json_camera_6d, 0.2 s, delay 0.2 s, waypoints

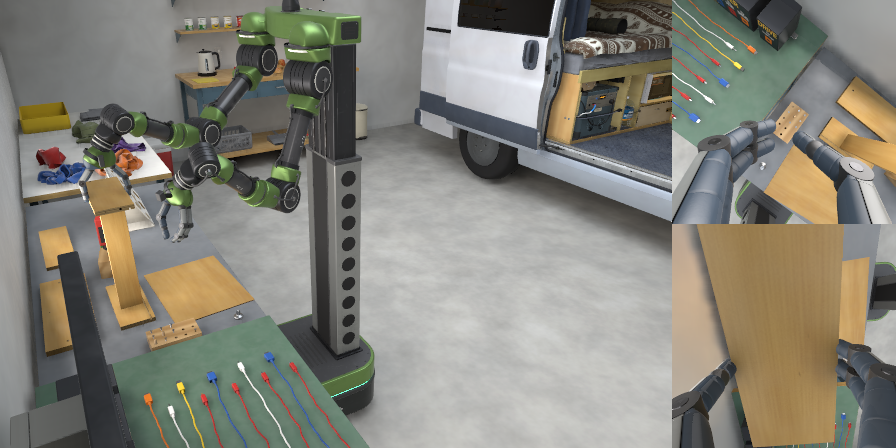R -707 -94 1661, 0 90 44, 86 -23 45, 103, tips 0 -59 146, 12 60 147, -12 60 147. L -454 31 1490, -20 97 15, -88 -24 41, 18, tips 0 18 145, 12 -17 147, -12 -17 147. Base. Camera 1045, -1 -90 -43
{"right": {"position": [-0.707, -0.094, 1.661], "rotation": [-0.504, -0.380, 0.775, 0.864, -0.227, 0.450], "gripper": 0.103, "thumb": [0.000, -0.059, 0.146], "index": [0.012, 0.060, 0.147], "middle": [-0.012, 0.060, 0.147]}, "left": {"position": [-0.454, 0.031, 1.490], "rotation": [-0.436, 0.049, -0.899, -0.879, -0.240, 0.413], "gripper": 0.018, "thumb": [0.000, 0.018, 0.145], "index": [0.012, -0.017, 0.147], "middle": [-0.012, -0.017, 0.147]}, "base": [0.000, 0.000, 0.000]}

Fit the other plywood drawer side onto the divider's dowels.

{"right": {"position": [-0.707, -0.083, 1.667], "rotation": [-0.505, -0.389, 0.771, 0.863, -0.227, 0.451], "gripper": 0.088, "thumb": [0.000, -0.006, 0.137], "index": [0.012, 0.014, 0.143], "middle": [-0.012, 0.015, 0.143]}, "left": {"position": [-0.454, 0.031, 1.489], "rotation": [-0.439, 0.051, -0.897, -0.877, -0.242, 0.416], "gripper": 0.018, "thumb": [0.000, 0.018, 0.145], "index": [0.012, -0.017, 0.146], "middle": [-0.012, -0.017, 0.147]}, "base": [0.000, 0.000, 0.000]}
